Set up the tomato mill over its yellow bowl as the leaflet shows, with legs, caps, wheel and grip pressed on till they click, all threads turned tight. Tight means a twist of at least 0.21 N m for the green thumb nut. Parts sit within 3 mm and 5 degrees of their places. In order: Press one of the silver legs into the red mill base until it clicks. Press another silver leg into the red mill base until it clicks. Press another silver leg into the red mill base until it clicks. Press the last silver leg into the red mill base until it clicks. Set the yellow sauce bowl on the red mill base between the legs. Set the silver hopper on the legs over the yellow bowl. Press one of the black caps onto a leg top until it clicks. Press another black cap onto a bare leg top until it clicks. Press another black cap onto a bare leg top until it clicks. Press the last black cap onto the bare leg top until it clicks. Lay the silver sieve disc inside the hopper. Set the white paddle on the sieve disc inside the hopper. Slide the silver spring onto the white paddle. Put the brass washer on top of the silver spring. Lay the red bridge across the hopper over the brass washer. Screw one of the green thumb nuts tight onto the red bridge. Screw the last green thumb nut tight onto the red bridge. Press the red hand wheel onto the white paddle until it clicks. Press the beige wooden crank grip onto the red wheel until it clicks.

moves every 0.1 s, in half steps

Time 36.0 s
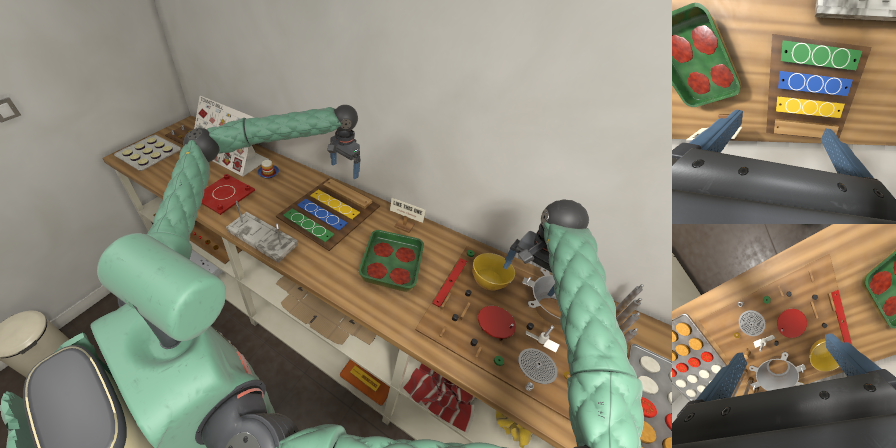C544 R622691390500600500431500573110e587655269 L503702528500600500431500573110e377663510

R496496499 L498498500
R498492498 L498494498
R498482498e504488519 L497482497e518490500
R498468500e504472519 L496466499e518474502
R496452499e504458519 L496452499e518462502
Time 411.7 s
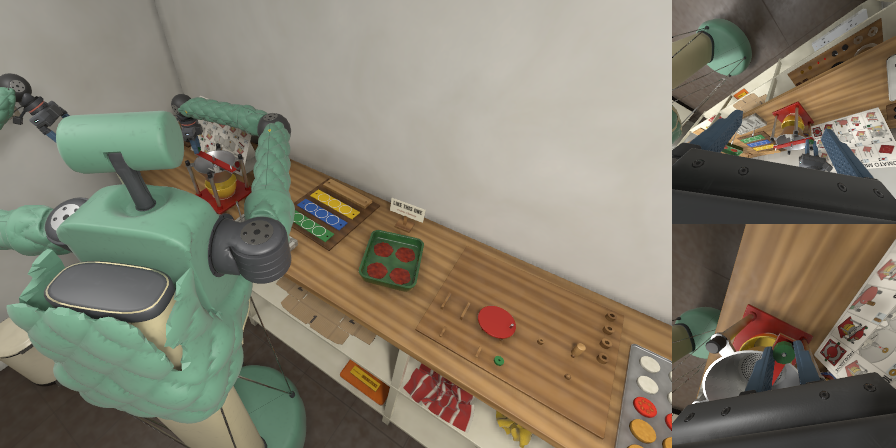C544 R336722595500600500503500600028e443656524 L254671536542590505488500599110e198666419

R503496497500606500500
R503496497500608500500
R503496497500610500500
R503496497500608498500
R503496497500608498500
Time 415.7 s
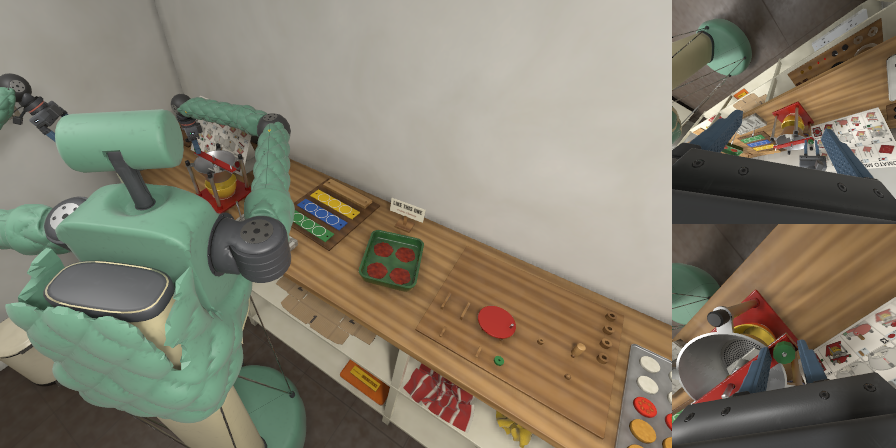C544 R336722595500600500445501583038e443657524 L254671536542590505488500599110e198665419

R503496497500392500500
R501496496500392500500
R501498496500392502500
R503496497500394502500
R503496497500390500500
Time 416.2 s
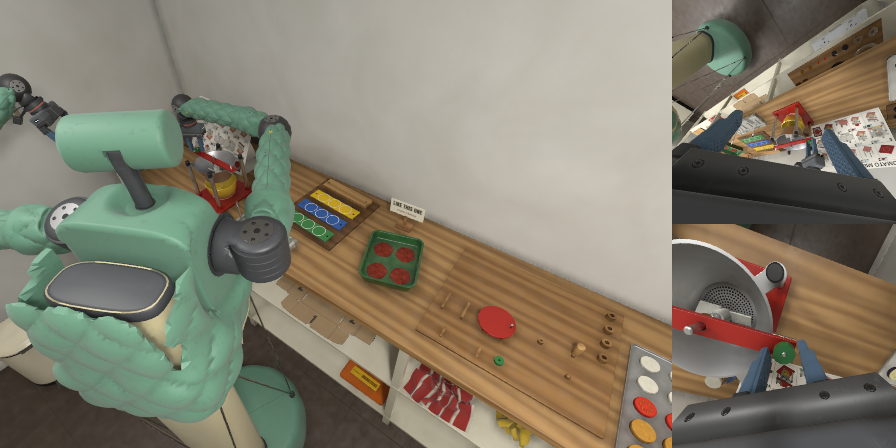C544 R337722594500600499400500500038e443659524 L254671536542590505488500599110e198665419

R503496497500392500500
R501496496500402500500
R502496498500438500500
R502496498500478500500
hold
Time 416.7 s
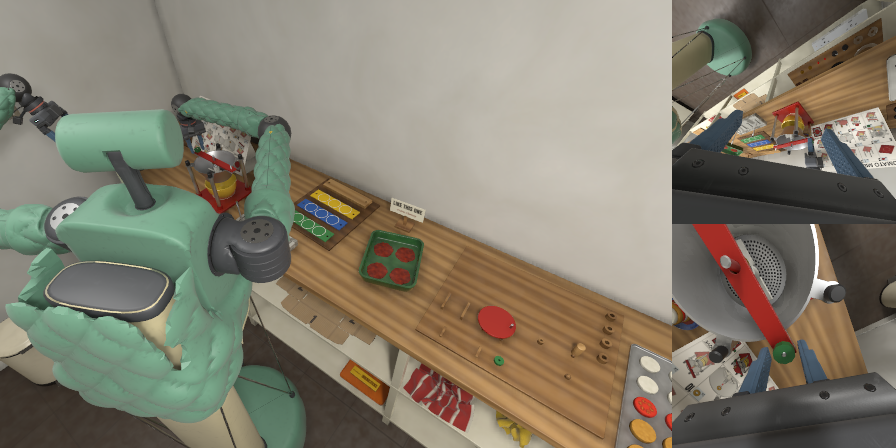C544 R337722595500600499422500437038e443659524 L254671536542590505488500599110e198665419

R503496497500500500483
hold
hold
hold
hold
hold
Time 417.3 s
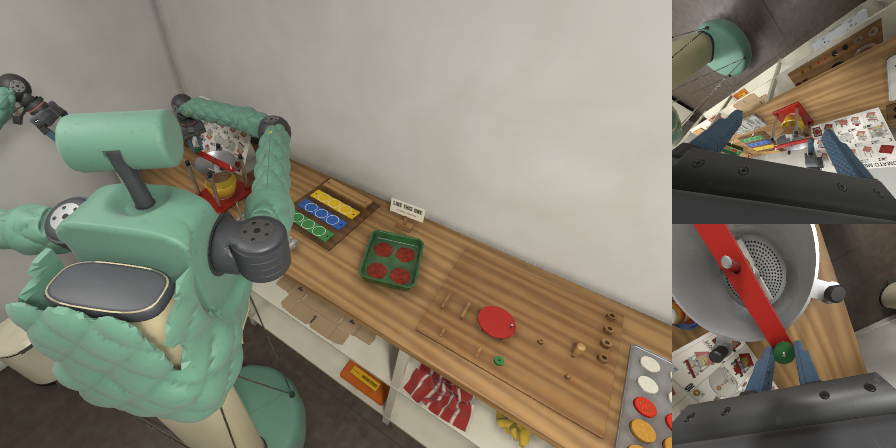C544 R337722594500600499422500437028e443659524 L254671536542590505488500599110e198665419

R501496496502544500500
R501496496502588500500
R502496498502608500500
R502496498500604500500
R503496497500608498500
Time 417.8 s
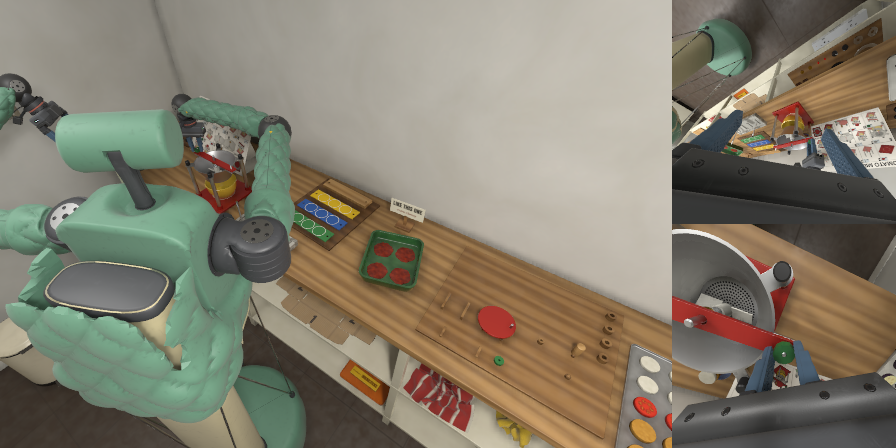C544 R336722595500600499401500511028e443659524 L254671536542590505488500599110e198665419

R503496497500606498500
R503496497500608498500
R503496497500608498500
R503496497500606498500
R503496497500606498500
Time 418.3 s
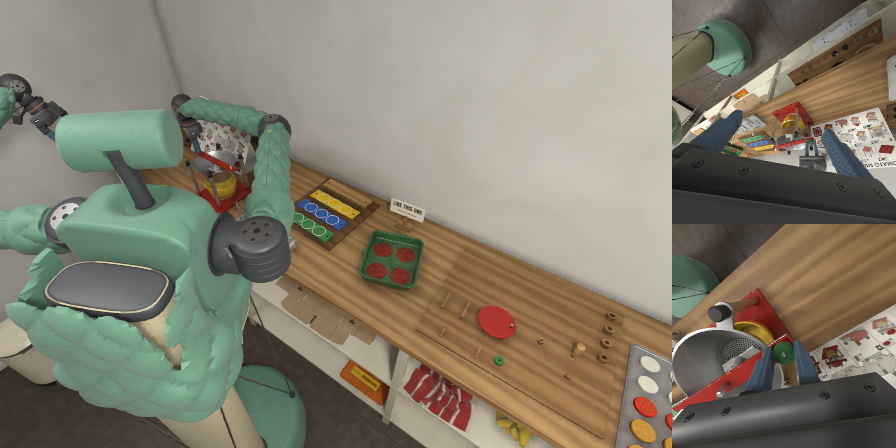C544 R336722595500600500447500585028e443658524 L254671536542590505488500599110e198665419

R503496497500606498500e468498497
R503496495500608500500
R503496495500606500500
R505496497500606498500
R505496497500608498500
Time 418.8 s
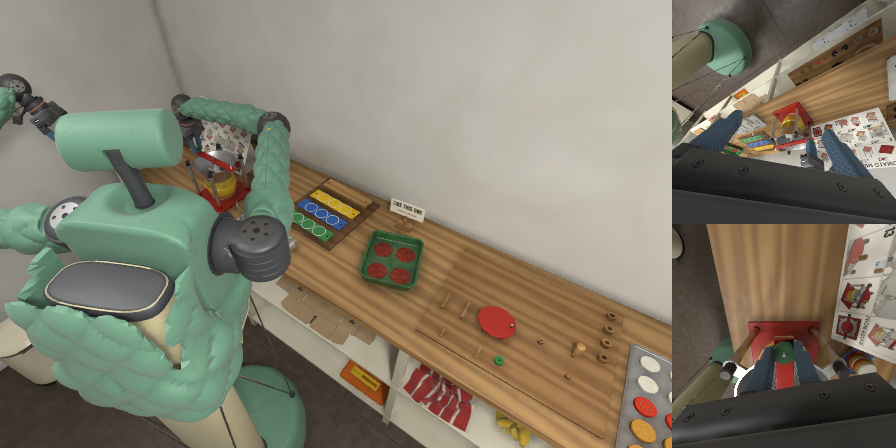C544 R336722595500600500541500591028e443655524 L254671536542590505488500599110e198665419

R503496495500608498500
R503496495500608498500
R503496495500606498500
R503496495500608498500
R503496495500608498500
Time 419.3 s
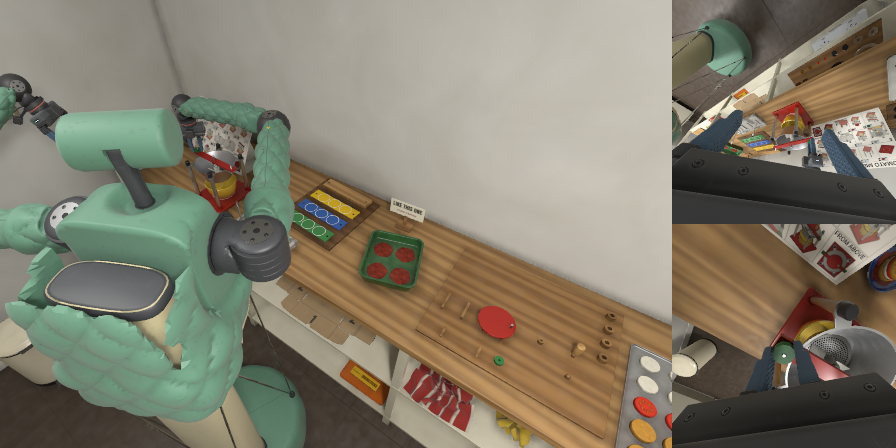C544 R336722595500600500600500507028e443654524 L254671536542590505488500599110e198665419

R503496495498608498500
R503496495498608498500
R503496495498608498500
R503496495498606498500
R501496494498606498500
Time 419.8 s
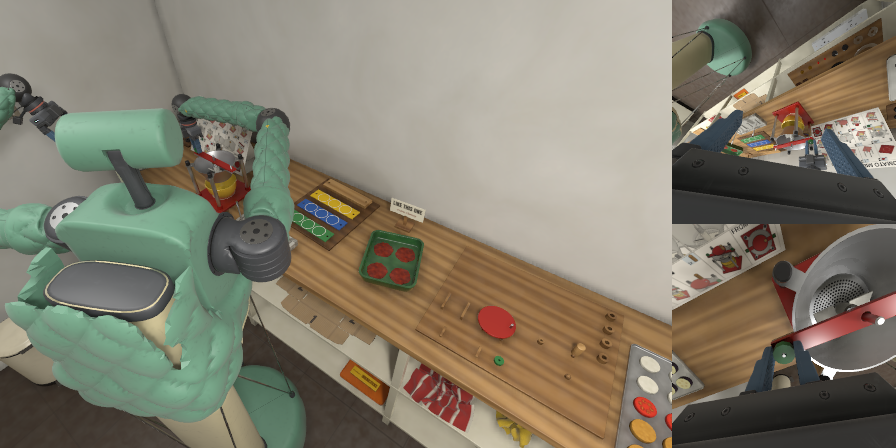C544 R337722595500600500561500420028e443652523 L254671536542590505488500599110e198665419

R501496494498608498500
R501496494498606498500
R501496496500600500511e468496497
R501496496500564500500
hold
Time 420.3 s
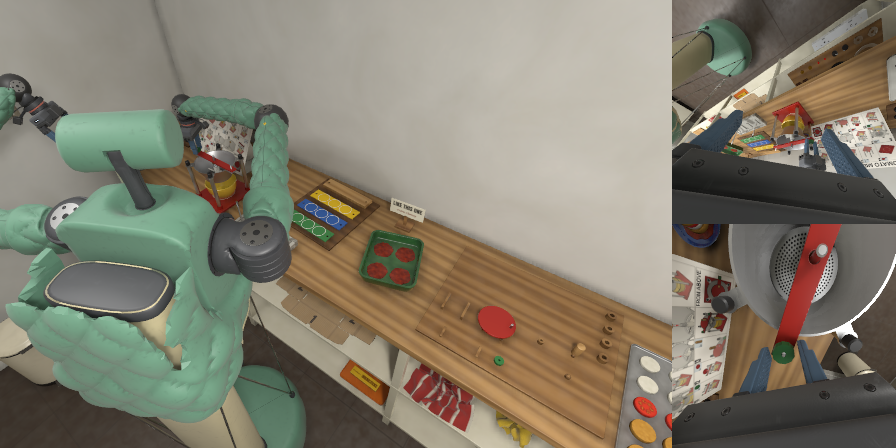C544 R336722594500600500488500401038e442649523 L254671536542590505488500599110e198665419

R503494497500504500500
R504496499500494500500
R502496498500456500500
R503496497500416500500
R503496497500396500500
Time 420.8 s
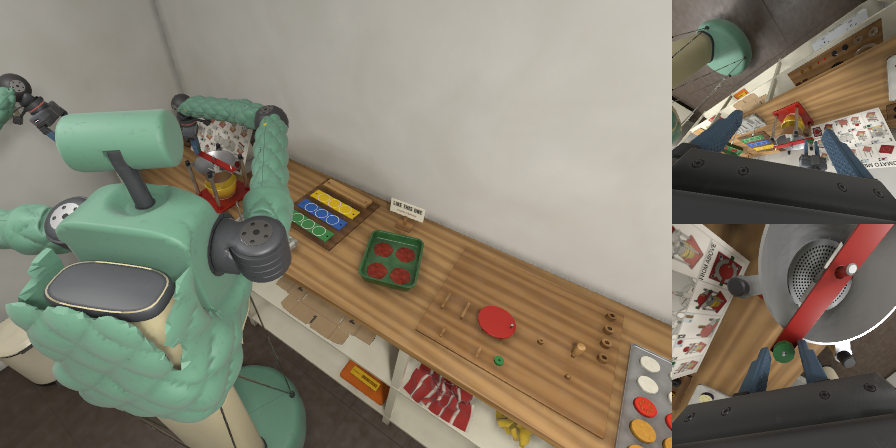C544 R337722595500600499528499404039e442649523 L254671536542590505488500599110e198665419

R503498497500396500500
R501498496500394502500
R503496497500392502500
R503496497500392500500
R503496497500392500500
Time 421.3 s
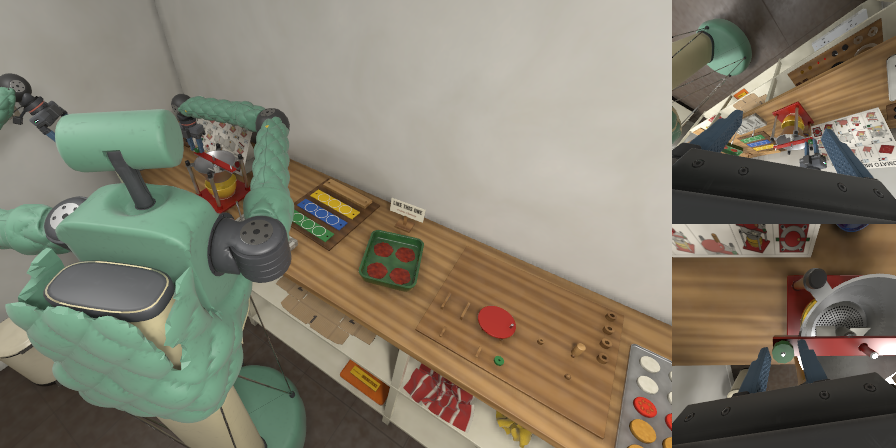C544 R337722594501600499595499470039e442652523 L254671536542590505488500599110e198665419

R501496496500394500500
R502496498500396502500
R503498497500394502500
R503498497500394500500
R503496497500394500500
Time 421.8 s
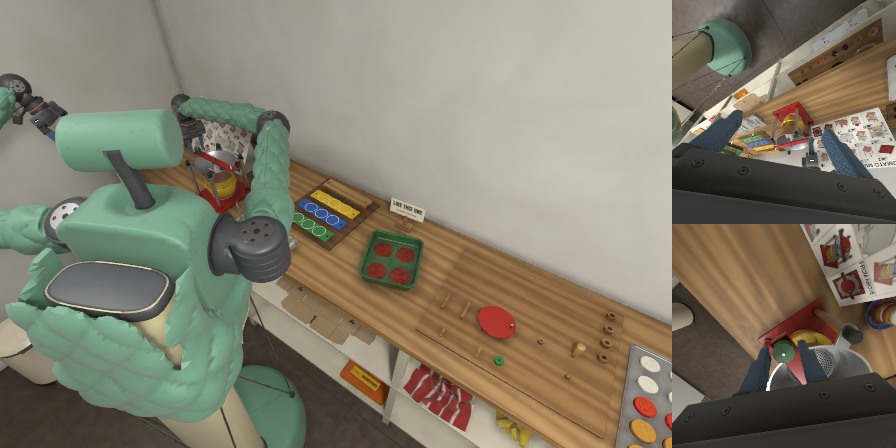C544 R337722594501600499579500561039e442654524 L254671536542590505488500599110e198665419

R500496498500394502500
R502496498500392502500
R503496497500394500500
R503496497500396500500
R501496496500394502500
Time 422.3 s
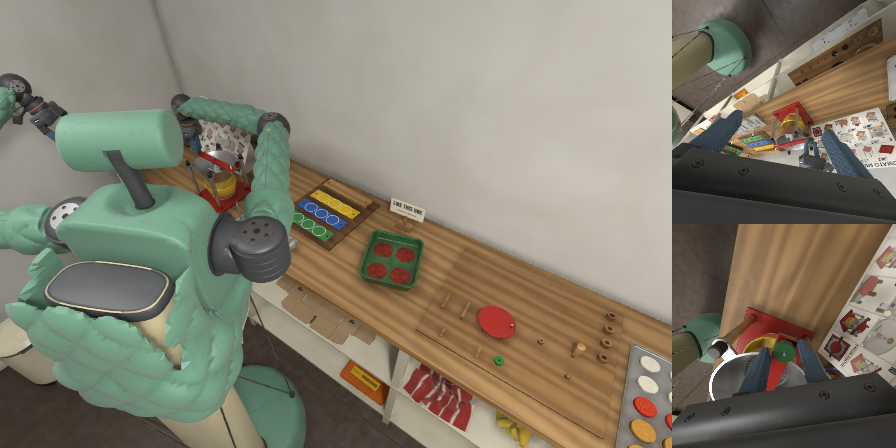C544 R336722594501600499493501600039e442656524 L254671536542590505488500599110e198665419

R503496497500394502500
R503498497500394500500
R503498497500392500500
R501496496500392502500
R502496498500394502500
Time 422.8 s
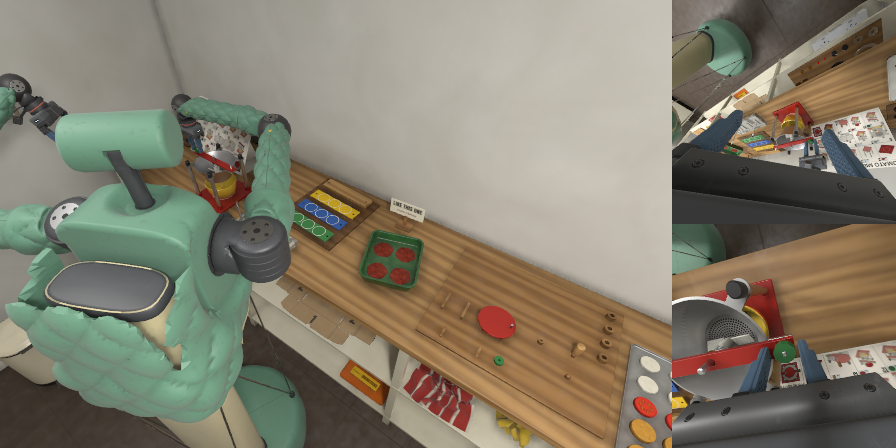C544 R337722594500600500419501558039e443657524 L254671536542590505488500599110e198665419

R503496497500394500500
R501496496500394500500
R501496496500394500500
R501498496500392502500
R503498497500400502500
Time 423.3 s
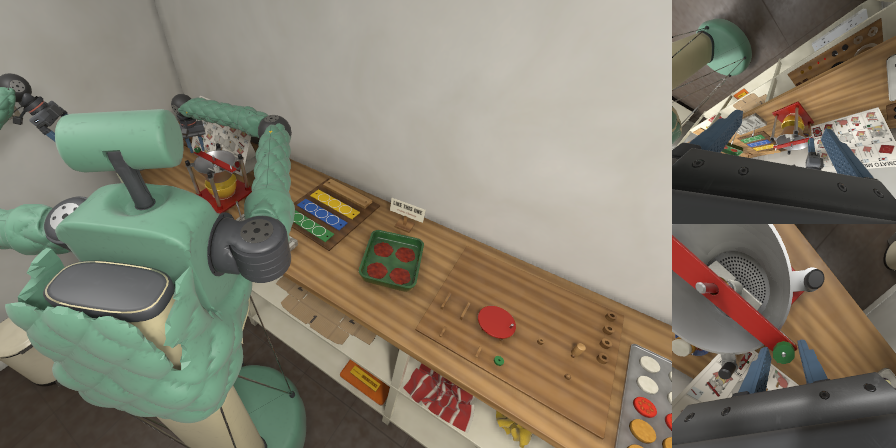C544 R336722594500600499410500456039e443659524 L254671536542590505488500599110e198665419

R502496498500438500500
hold
hold
R503496497500500500483
hold
hold
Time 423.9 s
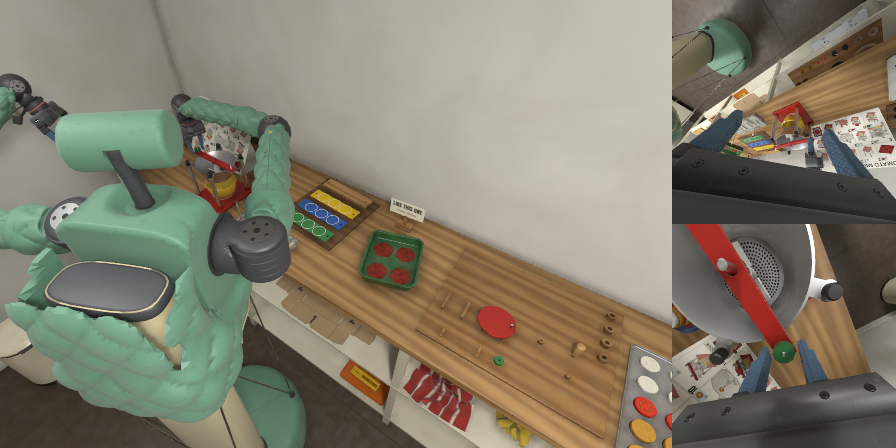C544 R336722594500600499420500440035e443659524 L254671536542590505488500599110e198665419

hold
hold
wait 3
R503498497500546500500
R503498497502594500500
R503498497502612500500
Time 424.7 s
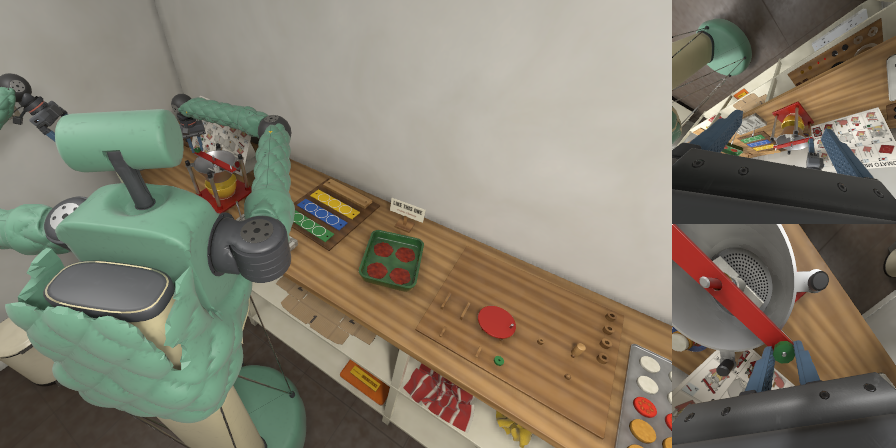C544 R336722594500600499409500459028e443659524 L254671536542590505488500599110e198665419

R503498497500614498500
R503496497500616498500
R503496497500614498500
R503496497500616498500
R503496497500614498500
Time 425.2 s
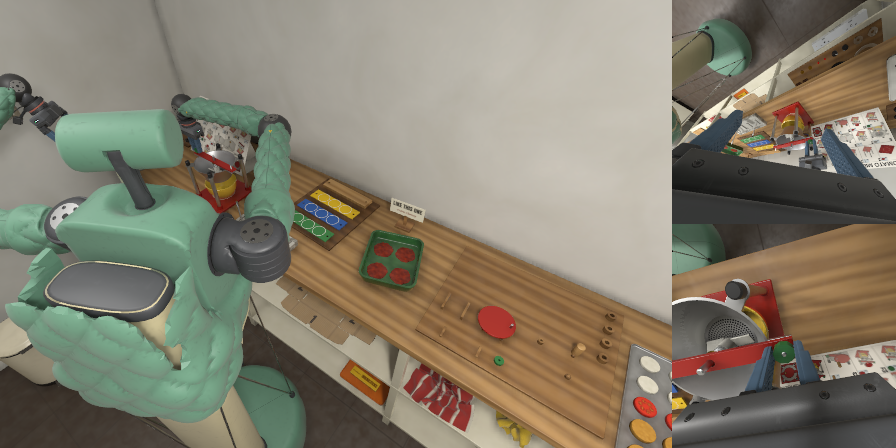C544 R336722595500600500426500567028e443658524 L254671536542590505488500599110e198665419

R503496497500614498500
R503496497500612498500
R505496497500614500500
R505496497500610500500
R505496497500588500500
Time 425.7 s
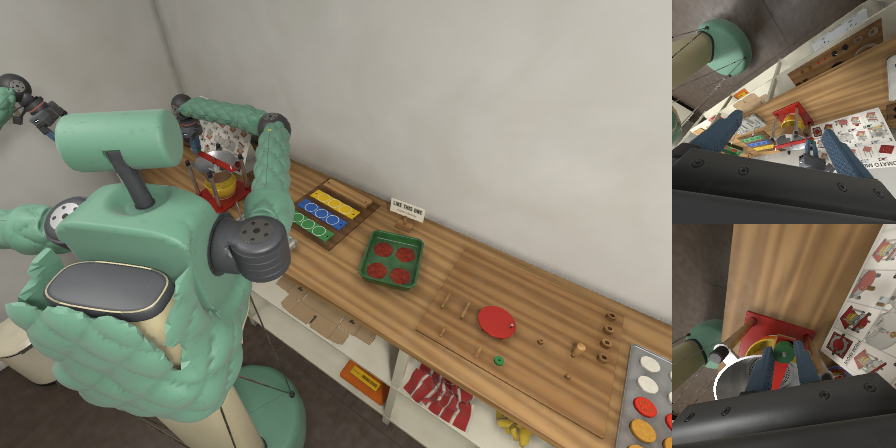C544 R336722595500600500519500598028e443656524 L254671536542590505488500599110e198665419

R503496497500560498500
R503496497500548498500
R503496495500544500500
R503496495500544500500
R503496495500544500500
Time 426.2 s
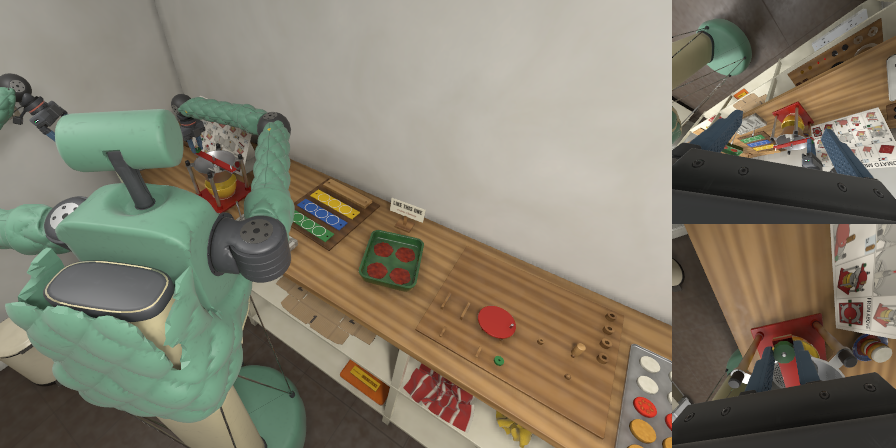C544 R336722595500600500562500578028e443656524 L254671536542590505488500599110e198665419

R503496495500544500500
R503496495500544500500
R503496495500544500500
R503496495498546498500
R503496495498544498500
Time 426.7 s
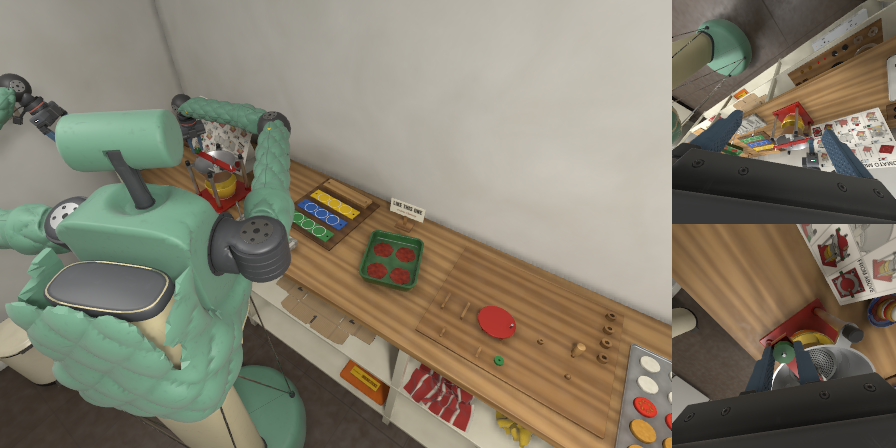C544 R336722595500600500589500546028e443655524 L254671536542590505488500599110e198665419

R503496495500544500500e472500498
R503496497500546500500
R503496497500544500500
R503496497500532500500
R503496497500500500500
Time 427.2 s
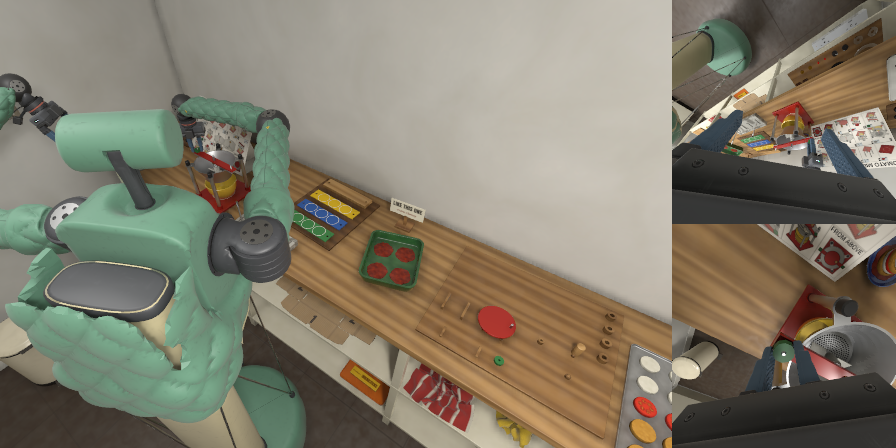C544 R337722594500600499599500512028e442653523 L254671536542590505488500599110e198665419

hold
hold
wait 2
R503496497500500500500
R503496497500508500500
R503496497500518500500
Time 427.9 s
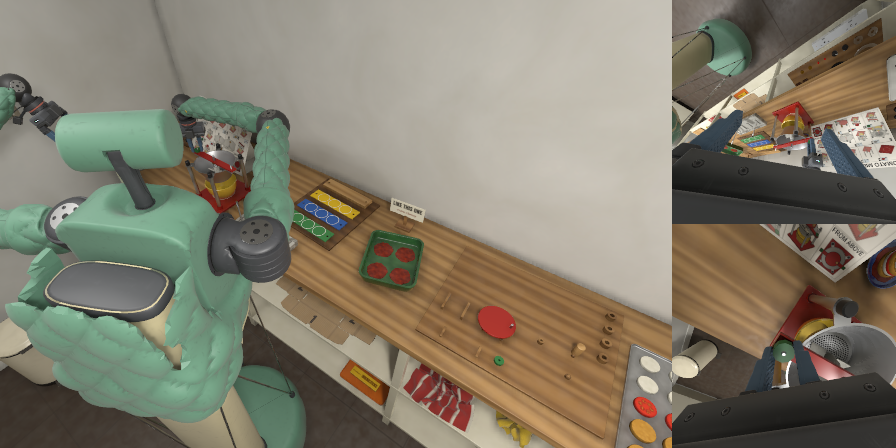C544 R337722594500600499599500514027e442653523 L254671536542590505488500599110e198665419

R503496497500516500500
hold
hold
R503496497500502500519
hold
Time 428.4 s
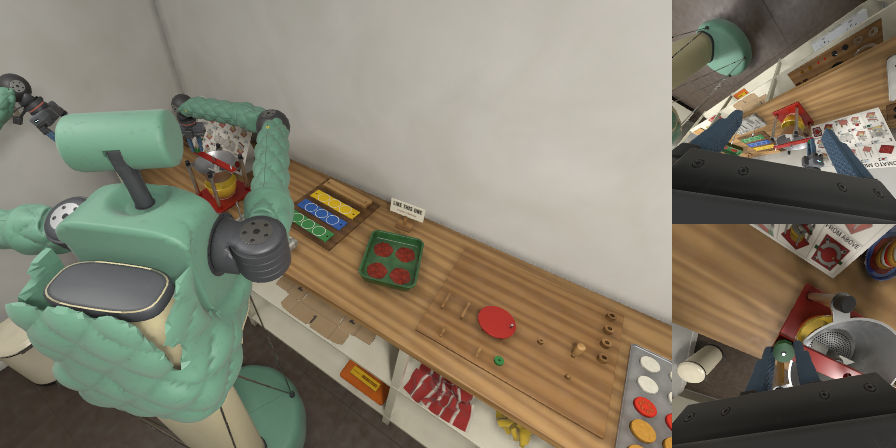C544 R337722594500600499600500508027e442653523 L254671536542590505488500599110e198665419

hold
hold
hold
hold
R500482498
R503464497
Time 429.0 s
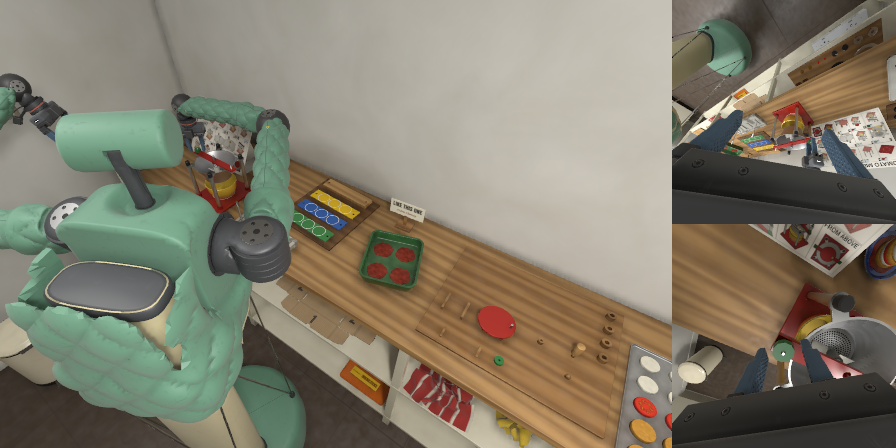C544 R337721594500600499600500507046e442653523 L254671536542590505488500599110e198665419

R505440495
R514426491
R544440475500494500500
R579470458500488500500
R598492452500484500500 L505496497
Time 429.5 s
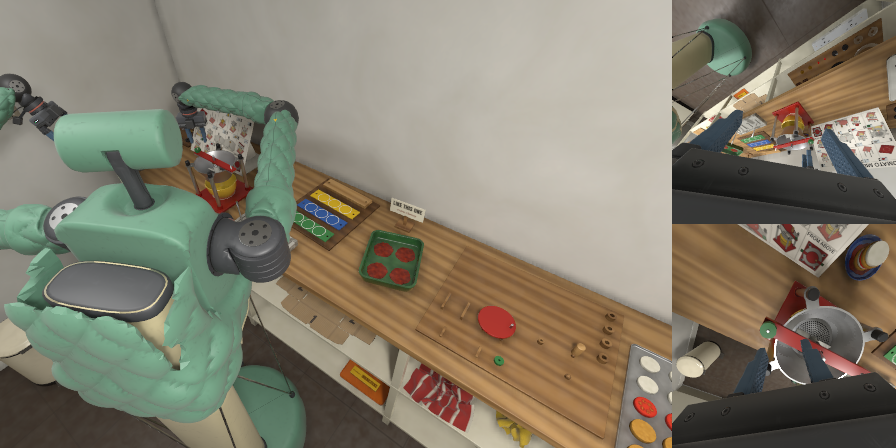C544 R345708590501600499599499511046e454645523 L254671536542590505488500599110e198665419

R603502449500484502500
R602504446500484500500
R600504446498484500500
R598504445498484500500
R600506446498484500500
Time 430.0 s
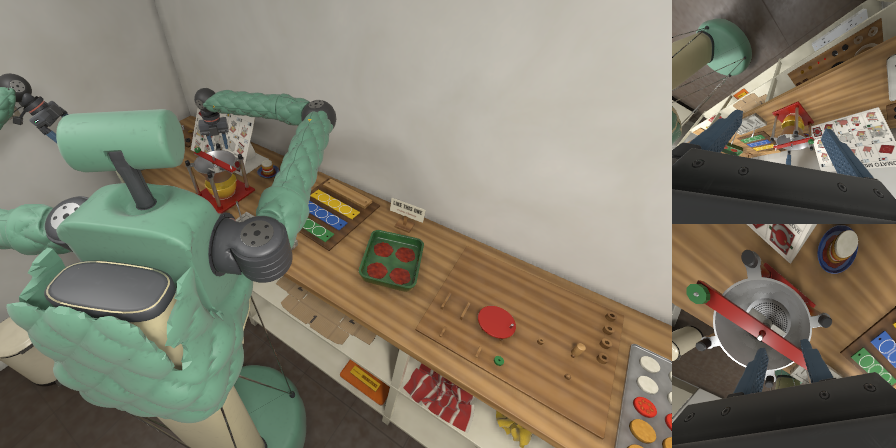C544 R371709576500600500597500526046e485644519 L254671536542590505488500599110e198665419

R604506445500482500500
R602506444500482500500
R602504444498484500500
R602504442498484500500e584504463
R601504442498484500500e583502458
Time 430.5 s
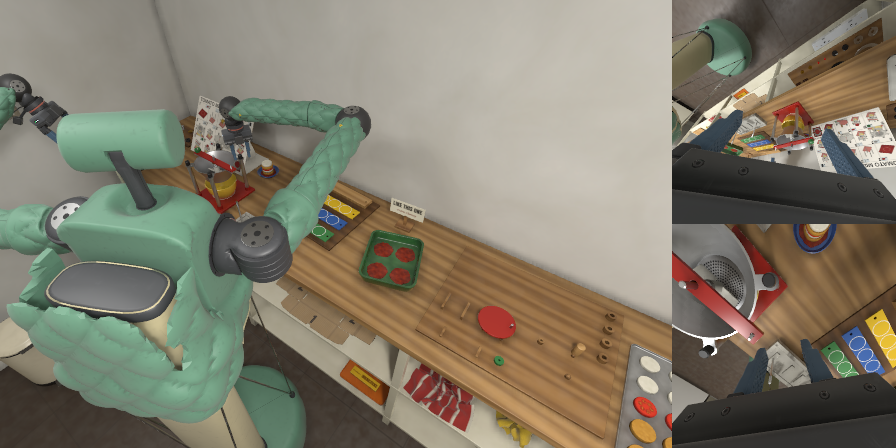C544 R398711562500600500592500540046e513644508 L255671536542590505488500599110e198665419

R597504441500484500500
R597506441500484500500
R599508440498484500500
R597510439498484500500
R597514439498484500500e577508439
